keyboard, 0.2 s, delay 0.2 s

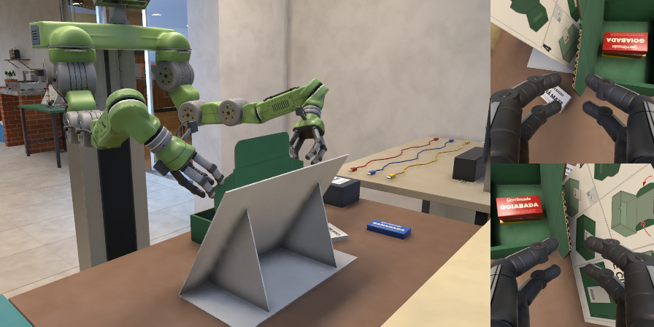R -85 280 939, 64 73 24, 56 -23 -80, 28, tips 18 -22 147, 18 22 146, -18 22 146, -18 -22 146. L 174 279 1215, -20 73 -65, -83 23 51, 25, tips 18 21 146, 18 -20 146, -18 -20 146, -18 21 146. Base. Camera 484, 0 23 97, 100 1 0

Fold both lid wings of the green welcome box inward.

R> d8 f14 w9 q1 j1 x13 thumb 0 2 0 index 0 -2 1 middle 0 -2 1 ring 0 1 1 L> a7 f14 s9 i1 e1 x10 thumb 0 -2 0 index 0 2 -2 middle 0 3 -1 ring 0 -3 -1
